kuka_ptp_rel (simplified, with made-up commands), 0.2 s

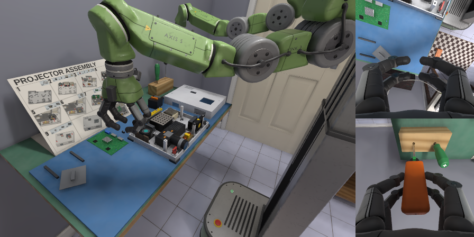R joints 2 41 18 47 154 91 60, 782 -214 258, 48 0 -88, -2 100 -1, 35, tips 18 -25 145, 18 26 146, -18 26 146, -18 -25 145. L joints 40 -13 77 43 52 -137 28, 413 475 218, 0 0 -100, -96 -27 0, 16, tips 18 16 131, 18 -16 131, -18 -16 130, -18 16 130. Torso joints 812. Base. Camera 96 743 506, 43 -73 -53, -84 -54 6

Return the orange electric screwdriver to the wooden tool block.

R: PTP_REL {A1 0.22, A2 1.54, A3 -1.25, A4 -1.59, A5 0.58, A6 -1.50, A7 0.73}
R: GRIP(20.4)
R: SET_middle({middle_x 0.0, middle_y 0.0, middle_z -1.0})
L: PTP_REL {A1 0.02, A2 -0.08, A3 0.05, A4 0.05, A5 0.02, A6 -0.01, A7 -0.01}
L: GRIP(16.2)
